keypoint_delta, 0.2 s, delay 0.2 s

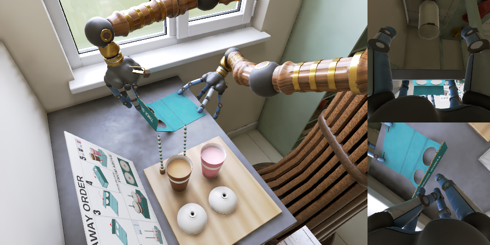R -176 580 654, 23 97 8, -91 24 -33, 0, tips 0 27 161, 33 5 190, -1 35 190, -32 4 190. L 84 773 835, -56 72 -41, 83 49 -27, 195, tips 0 110 179, 110 0 179, 1 -109 179, -109 1 179. Base. Camera 1585, 1 74 68, 100 -1 0

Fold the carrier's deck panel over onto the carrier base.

R486540472500495524506497516t500502498i501500500m500496500r499501500 L496503495504499515515525501t500500500m502525506r536504508 B500500500
